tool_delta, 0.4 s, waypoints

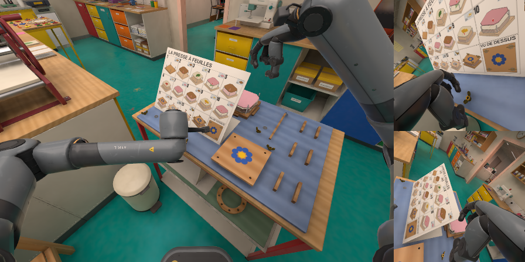R 195 204 432, 0 100 0, -18 0 98, 25, tips 17 18 107, 27 75 109, 6 44 75, -13 40 67. L -60 466 387, 1 100 1, 18 1 -98, 16, tips 17 -24 107, 26 -69 109, 6 -44 74, -13 -40 66. Base. Head 0 47. Camera 519, 0 73 68, 100 0 0

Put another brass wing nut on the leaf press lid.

R501500500500500500499t500500500i500500500m500500500r500500500 L506490548500500490500t500501500i500500500m500500500r500500500 B500500500 E501500
